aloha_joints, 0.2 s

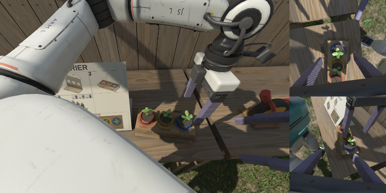R joints 91 62 -87 111 133 -67 118, 380 -106 1007, -18 72 -67, 97 24 0, 100. L joints 109 21 -95 100 -73 88 -153, 414 43 994, 1 0 -100, -78 -63 0, 100. Torso joints 337. Base. Head 36 49. Camera 133 46 1303, 53 39 -75, 59 -81 0
[1.898, 0.365, -1.666, 1.744, -1.270, 1.539, -2.676, 0.78, 1.581, 1.076, -1.520, 1.932, 2.316, -1.171, 2.057, 0.78, 0.337, 0.000, 0.000, 0.000, 0.630, 0.853]

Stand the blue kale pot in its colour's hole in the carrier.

[1.929, 0.359, -1.650, 1.722, -1.236, 1.569, -2.687, 0.78, 1.582, 1.076, -1.520, 1.932, 2.316, -1.171, 2.058, 0.78, 0.337, 0.000, 0.000, 0.000, 0.629, 0.853]
